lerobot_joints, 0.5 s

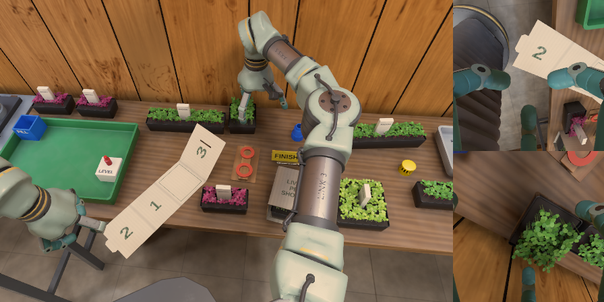R joints 95 46 -94 53 -124 112 88, 598 -457 97, 0 0 -100, 45 89 0, 124, tips 0 -85 145, 54 31 147, -54 31 147. L joints 89 26 -74 122 -127 117 51, 404 44 143, 7 -15 -99, 99 -9 9, 42, tips 0 30 133, 25 -14 133, -25 -14 132. Torso joints 302. Base. Camera 43 -161 759, 55 -19 -82, -40 -91 -5
{"right_j1.pos": 94.7, "right_j2.pos": 46.3, "right_j3.pos": -93.7, "right_j4.pos": 53.4, "right_j5.pos": -123.6, "right_j6.pos": 111.5, "right_j7.pos": 87.7, "right_grip.pos": 87, "right_thumb_x.pos": 0.0, "right_thumb_y.pos": -85.3, "right_thumb_z.pos": 145.0, "right_index_x.pos": 54.2, "right_index_y.pos": 31.2, "right_index_z.pos": 147.1, "right_middle_x.pos": -53.8, "right_middle_y.pos": 31.2, "right_middle_z.pos": 147.0, "left_j1.pos": 88.9, "left_j2.pos": 26.2, "left_j3.pos": -73.9, "left_j4.pos": 121.7, "left_j5.pos": -127.4, "left_j6.pos": 117.3, "left_j7.pos": 50.5, "left_grip.pos": 30, "left_thumb_x.pos": 0.0, "left_thumb_y.pos": 29.9, "left_thumb_z.pos": 133.3, "left_index_x.pos": 25.0, "left_index_y.pos": -14.3, "left_index_z.pos": 132.6, "left_middle_x.pos": -24.6, "left_middle_y.pos": -13.9, "left_middle_z.pos": 132.3, "t1.pos": 301.9, "forward.pos": 0.0, "left.pos": 0.0, "turn_left.pos": 0.0}

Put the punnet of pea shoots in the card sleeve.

{"right_j1.pos": 95.9, "right_j2.pos": 41.7, "right_j3.pos": -95.9, "right_j4.pos": 47.7, "right_j5.pos": -121.5, "right_j6.pos": 110.8, "right_j7.pos": 67.8, "right_grip.pos": 88, "right_thumb_x.pos": 0.0, "right_thumb_y.pos": -70.5, "right_thumb_z.pos": 146.5, "right_index_x.pos": 60.6, "right_index_y.pos": 35.1, "right_index_z.pos": 146.5, "right_middle_x.pos": -61.1, "right_middle_y.pos": 35.2, "right_middle_z.pos": 146.3, "left_j1.pos": 88.9, "left_j2.pos": 26.2, "left_j3.pos": -73.9, "left_j4.pos": 121.7, "left_j5.pos": -127.4, "left_j6.pos": 117.3, "left_j7.pos": 50.6, "left_grip.pos": 30, "left_thumb_x.pos": 0.0, "left_thumb_y.pos": 29.2, "left_thumb_z.pos": 132.4, "left_index_x.pos": 25.4, "left_index_y.pos": -14.6, "left_index_z.pos": 132.7, "left_middle_x.pos": -25.1, "left_middle_y.pos": -14.1, "left_middle_z.pos": 132.9, "t1.pos": 301.9, "forward.pos": -0.1, "left.pos": -0.1, "turn_left.pos": 0.0}
